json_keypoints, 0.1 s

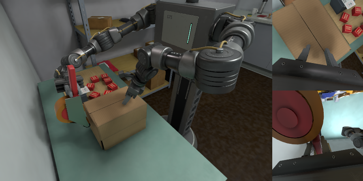R 723 14 343, 6 99 12, -99 8 -15, 22. L 507 36 208, 31 -36 -88, -76 -65 0, 49. Base. Camera 797 508 695, -47 -63 -62, -79 61 -2
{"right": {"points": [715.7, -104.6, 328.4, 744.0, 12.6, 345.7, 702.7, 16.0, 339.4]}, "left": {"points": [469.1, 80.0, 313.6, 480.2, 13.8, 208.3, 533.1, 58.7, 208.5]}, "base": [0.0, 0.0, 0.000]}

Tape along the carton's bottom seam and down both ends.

{"right": {"points": [716.0, -104.1, 327.9, 733.3, 14.0, 343.9, 713.7, 15.6, 340.7]}, "left": {"points": [469.9, 79.8, 305.2, 479.6, 14.4, 199.1, 533.4, 59.7, 199.4]}}
